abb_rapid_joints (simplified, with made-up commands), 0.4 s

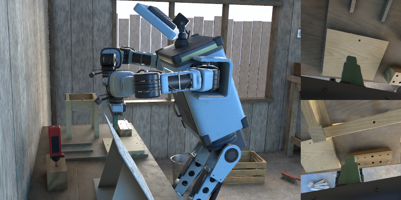R joints 119 43 -92 117 -82 84 -108, 429 -149 1002, -1 11 -99, 2 -99 -11, 0. L joints 113 33 -98 115 87 -76 82, 425 91 929, 1 -11 -99, 2 -99 11, 0. Torso joints 442. Base. Camera 623 1717 1405, -21 -95 -21, -98 21 2
T_ROB_R: MoveAbsJ [119.1,43.3,-92.1,116.7,-82.4,83.8,-108.1], v10, fine, tool0;
T_ROB_R: g_MoveTo 0.0;
T_ROB_L: MoveAbsJ [113.3,33.4,-98.3,114.7,87.5,-76.1,82.3], v10, fine, tool0;
T_ROB_L: g_MoveTo 0.0;
Set_torso [441.6];
Set_base [0.0,0.0,0.0];

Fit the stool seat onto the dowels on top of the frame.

T_ROB_R: MoveAbsJ [110.0,34.8,-99.1,121.0,-96.3,75.3,-94.6], v300, fine, tool0;
T_ROB_R: g_MoveTo 0.1;
T_ROB_L: MoveAbsJ [107.2,47.9,-104.3,127.3,76.4,-71.5,82.2], v300, fine, tool0;
T_ROB_L: g_MoveTo 0.2;
Set_torso [442.4];
